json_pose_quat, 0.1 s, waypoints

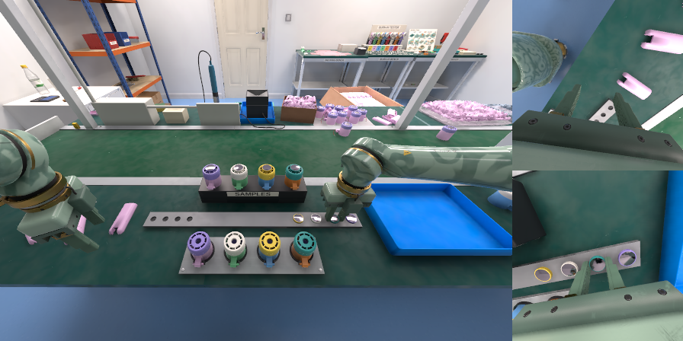R 510 -229 25, -2 0 -100, 0 -100 0, 28. L 418 358 104, 0 0 -100, 91 42 0, 60. Base. Head 0 42. Camera 231 0 457, 74 0 -67, 0 -100 0
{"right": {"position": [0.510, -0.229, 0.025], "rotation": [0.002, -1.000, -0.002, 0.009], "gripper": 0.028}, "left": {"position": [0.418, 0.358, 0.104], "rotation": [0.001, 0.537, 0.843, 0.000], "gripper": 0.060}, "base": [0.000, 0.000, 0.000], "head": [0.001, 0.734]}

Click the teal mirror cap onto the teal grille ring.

{"right": {"position": [0.510, -0.229, 0.034], "rotation": [0.003, -1.000, -0.002, 0.009], "gripper": 0.000}, "head": [0.017, 0.732]}
